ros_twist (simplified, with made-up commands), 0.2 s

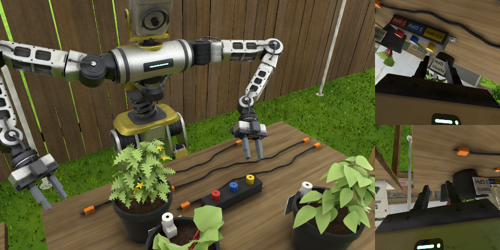R 326 -439 111, 66 30 -69, -48 88 -7, 40. L 452 183 99, 75 -41 -52, 30 91 -28, 40. Base. Camera 982 -401 668, -74 44 -51, 52 86 -1

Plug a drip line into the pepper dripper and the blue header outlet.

right_twist: {linear: {x: 0.005, y: -0.005, z: -0.103}, angular: {x: 0.32, y: 0.00, z: -1.49}}
right_gripper: {position: 0.040}
left_twist: {linear: {x: -0.059, y: 0.079, z: -0.062}, angular: {x: -0.14, y: 0.66, z: 1.41}}
left_gripper: {position: 0.040}
cmd_vel: {linear: {x: 0.000, y: 0.000}, angular: {z: 0.00}}
